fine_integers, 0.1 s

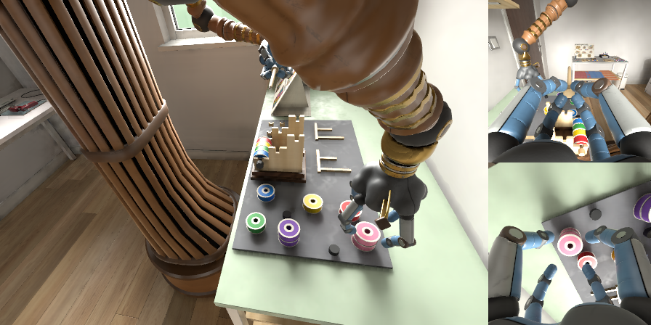R 677 -342 97, 0 0 -100, -37 93 0, 82, tips 0 -51 179, 51 0 179, 0 51 178, -51 0 178. L 441 35 337, -5 -100 0, -71 4 71, 16, tips 0 16 179, 19 -1 179, 0 -19 179, -18 -1 179. Base. Camera 470 -690 602, -17 73 -66, 99 13 -11
67744,-34227,9716,-5962,30799,11,8197,0,-5089,17881,5093,42,17865,2,5068,17845,-5107,-19,17832,44050,3527,33650,14616,-6528,5729,1556,0,1631,17880,1866,-60,17877,2,-1886,17945,-1752,-57,17902,0,0,0

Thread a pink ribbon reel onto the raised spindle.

67751,-34151,7313,-5967,30798,17,7357,0,-4589,17881,4665,42,17867,2,4722,17846,-4759,-19,17834,44060,3541,33639,14602,-6519,5729,83,100,156,17007,645,-124,17175,2,141,16830,-153,-41,17005,1,-17,-2
